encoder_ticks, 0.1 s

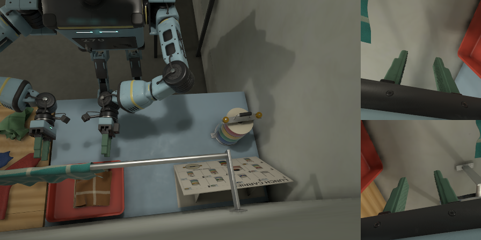R joints 107 53 -105 123 -20 -74 16, 604 -234 234, 100 -3 -4, 4 -1 100, 45. L joints 121 10 -119 105 -2 -89 29, 612 -6 234, 100 -8 -3, -3 -1 -100, 45. Torso joints 404. Base. Camera 831 164 1106, -35 14 -93, 12 99 10
3270,2652,856,3445,1825,1202,2229,45,3428,2160,695,3239,2027,1035,2380,45,404,0,0,2048

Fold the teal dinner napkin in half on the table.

3270,2638,839,3414,1722,1179,2271,45,3430,2140,669,3203,1962,1005,2408,45,405,0,0,2048
